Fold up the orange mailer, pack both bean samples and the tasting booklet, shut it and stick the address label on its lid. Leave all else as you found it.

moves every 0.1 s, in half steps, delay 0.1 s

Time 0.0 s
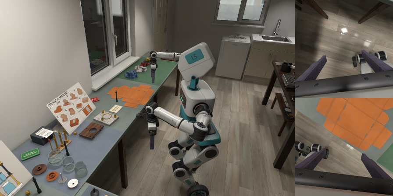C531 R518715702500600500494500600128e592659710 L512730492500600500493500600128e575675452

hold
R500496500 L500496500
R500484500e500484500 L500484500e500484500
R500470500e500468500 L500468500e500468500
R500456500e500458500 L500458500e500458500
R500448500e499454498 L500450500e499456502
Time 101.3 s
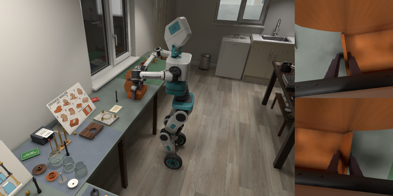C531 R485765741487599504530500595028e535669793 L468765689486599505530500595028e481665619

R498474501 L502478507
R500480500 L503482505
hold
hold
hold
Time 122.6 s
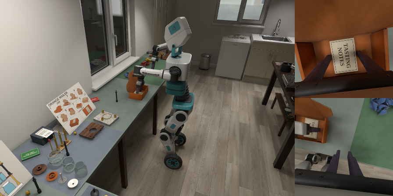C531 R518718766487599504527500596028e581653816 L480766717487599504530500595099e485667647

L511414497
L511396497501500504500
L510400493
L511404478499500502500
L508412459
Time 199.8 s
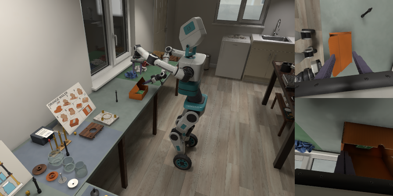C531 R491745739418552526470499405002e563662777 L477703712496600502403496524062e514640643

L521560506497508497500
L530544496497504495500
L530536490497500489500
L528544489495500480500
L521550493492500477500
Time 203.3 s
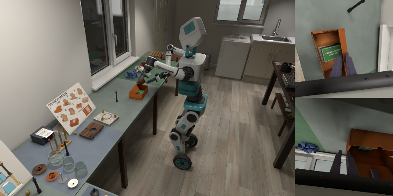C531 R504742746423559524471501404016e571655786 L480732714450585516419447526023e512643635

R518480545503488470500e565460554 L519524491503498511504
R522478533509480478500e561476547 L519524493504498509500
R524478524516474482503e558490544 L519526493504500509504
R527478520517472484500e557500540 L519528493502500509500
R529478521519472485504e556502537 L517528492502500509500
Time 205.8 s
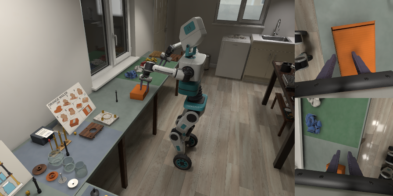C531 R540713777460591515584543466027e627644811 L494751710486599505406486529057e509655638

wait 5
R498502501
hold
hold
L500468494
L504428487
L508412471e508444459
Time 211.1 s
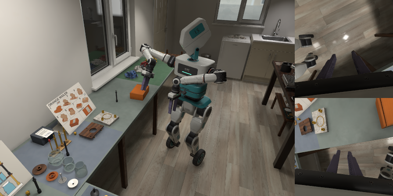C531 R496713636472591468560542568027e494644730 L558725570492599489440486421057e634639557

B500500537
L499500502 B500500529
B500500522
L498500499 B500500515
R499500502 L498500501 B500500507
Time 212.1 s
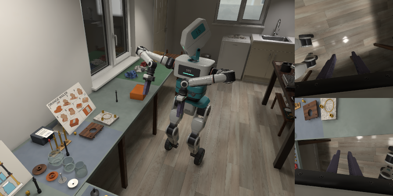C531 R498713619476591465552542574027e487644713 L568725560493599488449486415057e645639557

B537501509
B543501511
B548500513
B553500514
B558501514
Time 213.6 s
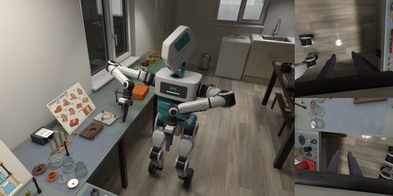C531 R460713516483591462538542582027e434644609 L539725470495599487465486407057e616639482

B560501515
B555501514
B550501513
B545500511
B539500510
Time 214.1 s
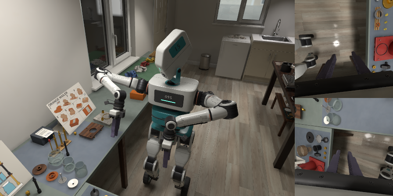C531 R452713482485591461534542584027e420644572 L533725440496599487470486406057e609639455

B533500508
B526500507
B519500505
B511500503
B504500501
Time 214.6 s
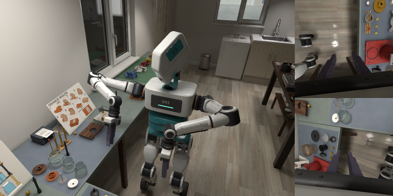C531 R448713465486591460532542585027e413644552 L530726425496599487472487405057e605639441

hold
hold
hold
hold
R460500524494512500500
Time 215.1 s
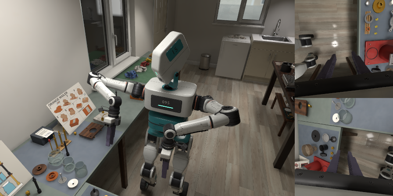C531 R448713465486591460532542585027e413644551 L530725425496599487472486405057e605639441

R420500547485524502500e482586599
R404500558481528501500e494600615
R402498557482528503500
R405496556484526504500
R404498558484528504500
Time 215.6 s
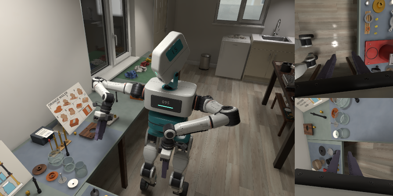C531 R426713477475584452548554569027e412664575 L530725425496599487472486405057e605639441

R402500557482528503500
R402500557482528503500e553580569
R402498557484528504500e554574559
R404498558484528504500e553562547
R404498558483528501500e551552540
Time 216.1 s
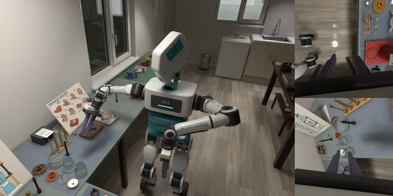C531 R399712493461575447562564545027e424688597 L530725425496599487473486405057e605639441

R404498559483528501500e545542530
R404498559484528504500e541536524
R406498558484528504500e534530518
R406498560482530503500e528528510
R406498560482530503500e522524504
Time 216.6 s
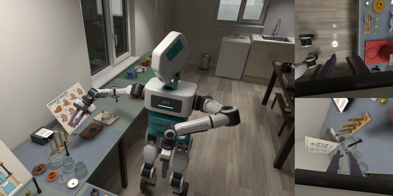C531 R373712509446566448570570516027e436700605 L530725425496599487473486405057e605639441

R406498560482528503500e516520501
R406498560482528503500e509516496
R404502559482528503500e503516490
R405508554482528503500e498514487
R415526540487522502500e494512486
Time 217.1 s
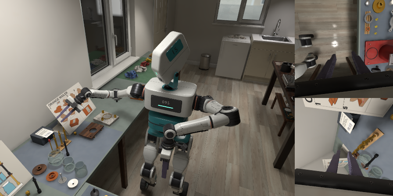C531 R346712525432556454569571486027e440705605 L530725425496599487473486405057e605639441

R427546521491516502500e490510483
R444562500e489510480
R456572487e489510480
R464578481e488510478
R469572478e488508478
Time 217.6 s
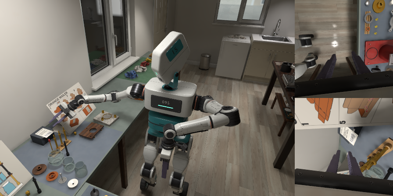C531 R328730527427554458566570475027e437709599 L530725425496599487473486405057e605639441

R482544484
hold
hold
hold
hold
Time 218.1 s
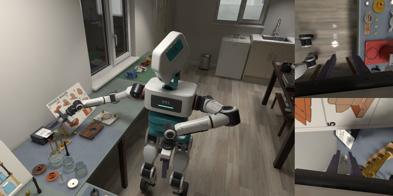C531 R325736525427553458566571475027e436709597 L530725425496599487472486405057e605639441

hold
R498526501
R493554502
R490560505e505516491
R485550508
R476532510
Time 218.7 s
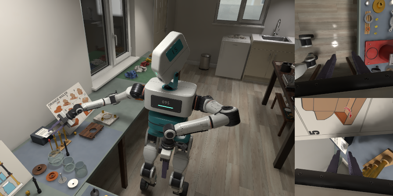C531 R323747526427553458566571475027e436711595 L530725425496599487472486405057e605640441

R469510512500500500473
R479494508
R493486504
R498480501
R498482501
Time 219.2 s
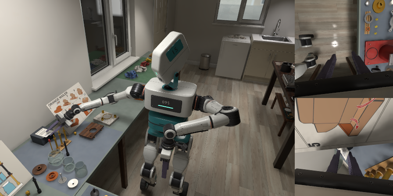C531 R319746528427554457567570475015e433708594 L531725425496599487473486405057e605639441

R496492501
R500496500
R500472500e499496502
R500442500e496488505
R501428498e491478508
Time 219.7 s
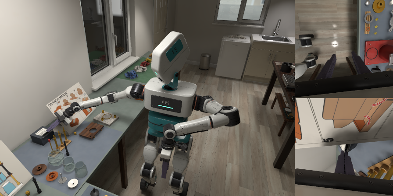C531 R318740528427553458566571475000e432707595 L530725425496599487473486405057e605639441

R500428500e490478505
R500430500e491480504
R501426498e489478503
R505416497e487478500
R509404496e486476498
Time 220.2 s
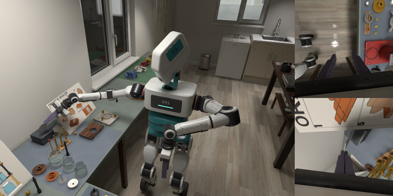C531 R319719528427553457566571475000e430701596 L530725425496599487473486405057e605639441

R509400496e483472495
R509406498e479470492
R505442497
R502482499
hold
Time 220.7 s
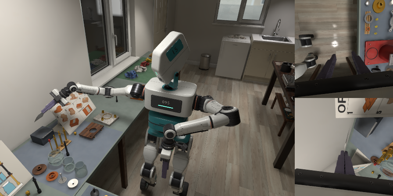C531 R321698527427554458566571475000e426694595 L530725425496599487473486405057e605639441

hold
hold
hold
R498500501
hold
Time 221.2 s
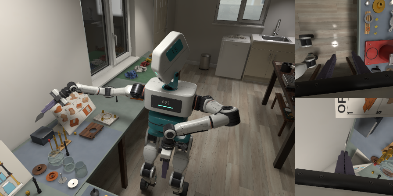C531 R321698527427554458566571475000e426694595 L530725425496599487472486405057e605639441

R500498500
hold
hold
hold
R543502475500486500500 L496500501497514503497
R586504448500470500500e525528515 L494502500496530505500
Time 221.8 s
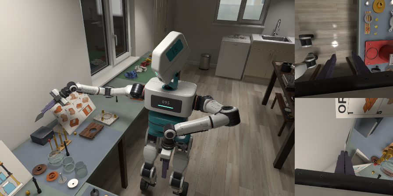C531 R324698525429554454567571478000e427695596 L530725425495599486469485406057e606640441

R601504440500466500500e527532514 L493502502496536507500
R600504435500466500500e523524513 L491502502495536509500
R601506438500464500500e519520512 L489502501496534507490
R601504438501464498500e516516509 L492502500496534507485
R601504438501464498500e513512506 L491502502496534507500
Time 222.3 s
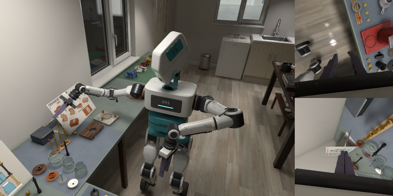C531 R352699509447553434570571500000e433702600 L528726426483598485440478423039e612643440

R603504438500464500500e511510505 L491502502496534507495
R605506441499464498500e508510502 L491502504496536507500
R603504440499464498500e502506499 L493502504496534507496
R603502440500464500500e499502498 L493502502496534507500
R605504441500464500500e495500494 L491502502496534507495
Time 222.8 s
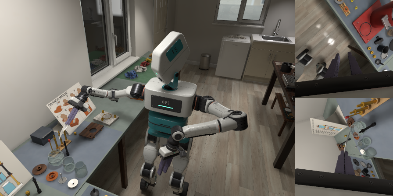C531 R378700494468553421567571521000e435704600 L526726426474596488422472445030e616646440

R605504441500464500500e492496491 L491502502496534507500
R602504442501466498500e486492490 L493502504495534509495
R602504444501466498500e481488488 L493502504495534509500
R604504445500464500500e477484485 L493502504496536507495
R604502445498464499500e472466488 L493502504496536507500
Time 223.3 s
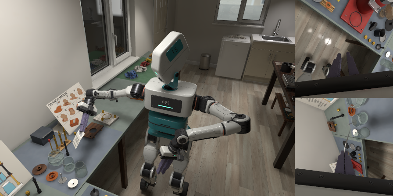C531 R407701479495554416557571542000e432702598 L523727427464593494410463475014e621650440

R603502447498466499500e466448488 L493502504496534507495
R603504447500466500500e459430484 L493502504496534507500
R601504446500466500500e454416472 L493500504494534507500
R601504446501466498500e452410463 L493502504494534507500
R602504449501464498500e454410445 L494502505496536507491
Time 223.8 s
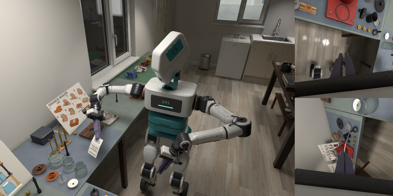C531 R438702463525554420539571559000e419681590 L521727428457590504410457510009e623656440

R602502449498464499500e458418429 L494502505496536507500
R596504451498468499500e467434422 L494502505496532507500
R557502469498482499500 L495502503496520505500
R517500490500494500500
R500498500 L500498500500500500500
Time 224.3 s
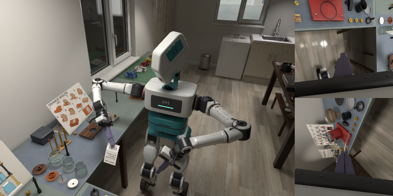C531 R457703453542554427525571566000e412667576 L520728429454588512418453532000e623659439

hold
B499500500
B494500500
B486500499
B475500498
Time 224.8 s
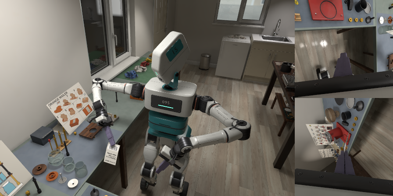C531 R458703456542554427525570566000e413667579 L521728431454588512417453531000e624659442

B465500498
B457500498
R501498502 B450500498
B443500497
L501500502 B438500497
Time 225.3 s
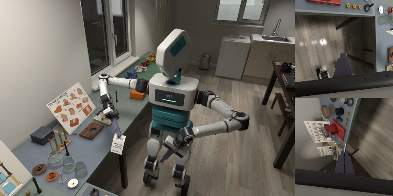C531 R466703480542554427526570566000e422667603 L529728455455588512418453532000e632659464

B435500496
B434501496
B434501496
B436500497
B439500497
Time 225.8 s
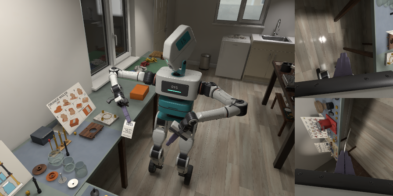C531 R477703512541554426526571566000e433667632 L540728486455588513418453533000e642659491

B443500497
B449500497
B456500498
B465500498
B474500498
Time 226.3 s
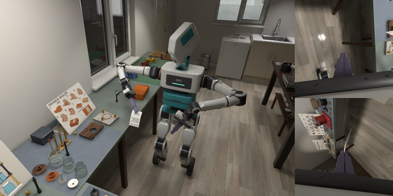C531 R488703541540553425527571565000e446667665 L550728515455588513419453534000e653659521

B484500499
hold
B500500497
B501500490
B500500483
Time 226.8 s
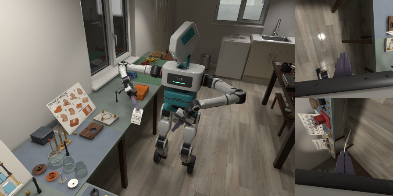C531 R488703545539554425528571565000e448667669 L550728518455588514419453535000e654659525

L499498502 B499500477
B499500470
R498500501 L498500499 B499500463
B499500457
B500500452
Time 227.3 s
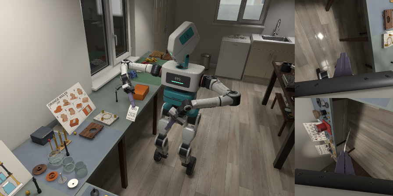C531 R479703557531554421535571562000e452667683 L537728523457588519423453544000e643659518

L499500502 B500500447
B500500441
B500500436
B500500432
B500500429
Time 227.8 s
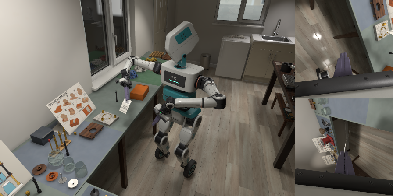C531 R464703582512554416548571552000e466667710 L514728536462588528435453560000e617659508

B500500426
R499500502 B499500423
B499500420
B500500418
B500500418
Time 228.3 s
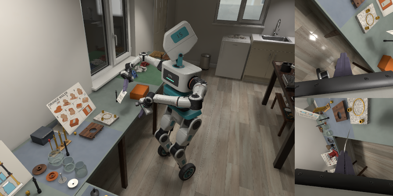C531 R454703620487553416561571536000e493667740 L488728561472588538455453576000e579659504

L498500499 B500500418
B500500418
B500500418
B500500419
B499500421
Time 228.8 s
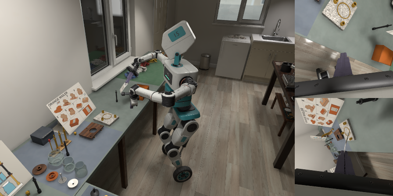C531 R456703661462553425569571515000e531667763 L470728594485588545481453586000e538659511

B499500424
B500500427
B500500430
B500500434
R501500498 B500500439
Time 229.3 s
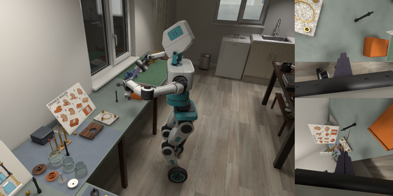C531 R469703695442554439571571495000e571667772 L463728628499588547507453588000e505659530

B500500443
B500500448
L501500498 B500500454
B500500461
B500500467
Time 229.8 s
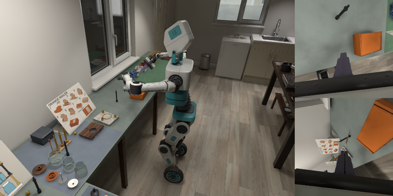C531 R484703717431553452568571481000e600667772 L465728652508588546524453585000e485659548

R498500499 B500500473
B500500479
B500500486
R499500498 L499500498 B500500493
hold
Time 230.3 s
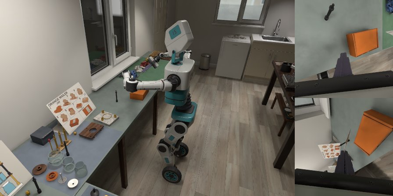C531 R491703725427553457566571475000e613667770 L467728662512588546531453583000e477659558

hold
hold
hold
R495520496500498500500 L501504538500498500500
R492540491500496500500 L505510576500496500500
R490550493500496500500 L507512592500496500500
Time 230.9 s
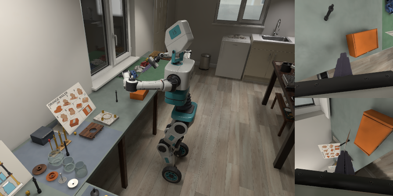C531 R490706723428554457567571476000e611666770 L467728667511588546530453583000e475660566

R490548493500496500500 L505510591500494500500
R491546489500496500500e477502506 L505510589
R490546491500496500500e476506505 L505512589501496502500e499500583
R490546491500494500500 L505510589501494502500e505498585
R493544490 L505508583502494501500e509502578
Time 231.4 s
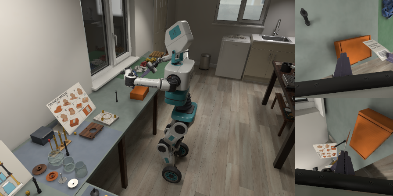C531 R487718721429554454567571478000e606666771 L468732689510588546527454584000e473661585

R495526496500498500500 L503506549e507504548
R498508499 L500502515e502502515
Le499500496
hold
R500504500 L499502504
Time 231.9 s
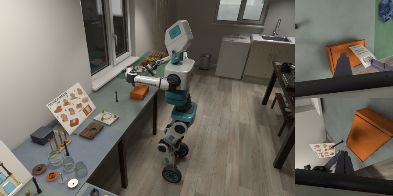C531 R486724720430553452568571480000e602666772 L469733701509588546525453585000e474661596

R504524499 L503508518
R509544496 L509514534
R514542496 L509516542
R518532495 L509516542
R518526495500502500500 L509516542
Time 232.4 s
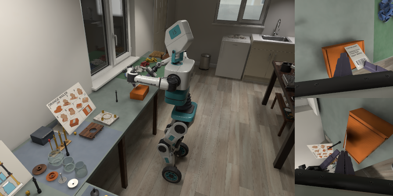C531 R488731719430553452568571480000e602668772 L470735707509588546525453585000e475663602

R518528495 L509516542
R521540493 L509516542
R523548492 L511520543
R514532496 L518536545
L523552544
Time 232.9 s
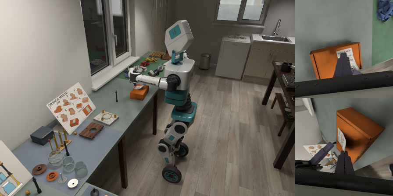C531 R494741718430553453568571479000e604671772 L472740719509588546525453585000e479668615

L515548527
R500500500500500500513 L504534507
L500516500
hold
hold
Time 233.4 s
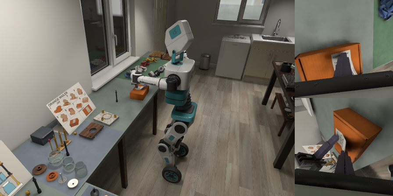C531 R494742718429553453567571479008e604671772 L475749725509588547525452584000e483674621

R505496504
R526478524
R548462549500498500514
R545458574
R534464585498500499511 L501510498
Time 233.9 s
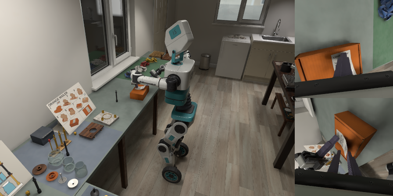C531 R501737725430554453568571480027e618670768 L475749725508588547525452584000e483674621

R528468589e548504478 L503492497
R528468591500500500511e534508483 L512476495
R528466589e524506488 L539474488
R529468587500500500511e515504492 L560490480
R528470589 L542512483
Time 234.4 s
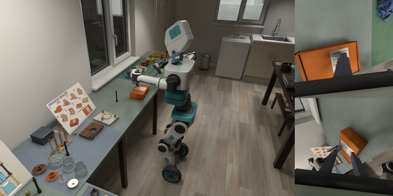C531 R508728747430553453568571479049e626671765 L479745724508588547525453585000e482670619

R525470584 L514524496500502500500
R514482552 L502526501
R504494516 L500518500
L503492497
L512474495
